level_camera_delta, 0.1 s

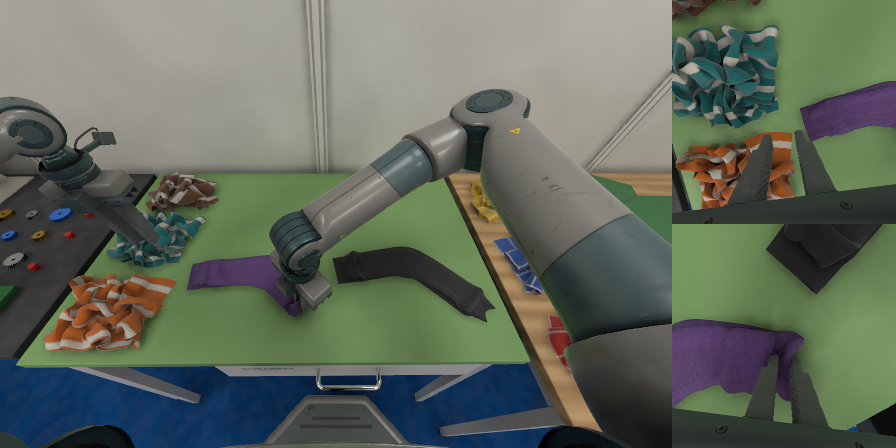R -77 557 255, -8 99 8, 69 11 -71, 16. L -428 434 347, 8 100 1, 100 -8 0, 30. Base. Head 0 48. Camera 1371, 0 75 67, 100 0 0

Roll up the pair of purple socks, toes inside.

R496501504504500504492 L500500500 B500500500
